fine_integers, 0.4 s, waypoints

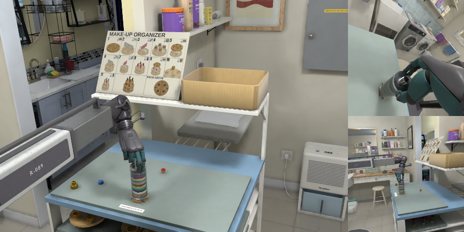R 666 -56 160, 0 0 -100, -58 -82 0, 51, tips 16 14 122, 24 79 123, 6 79 123, -8 29 64, -17 31 56. Base. Camera -277 -718 775, 83 44 -35, 46 -89 -4
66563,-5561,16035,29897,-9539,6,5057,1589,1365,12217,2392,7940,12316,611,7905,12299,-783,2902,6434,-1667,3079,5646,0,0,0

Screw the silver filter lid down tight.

66575,-5588,16017,29893,-9460,84,5240,1589,1265,12217,2392,8040,12316,611,8005,12299,-770,2878,6361,-1567,3079,5646,91,-54,-1
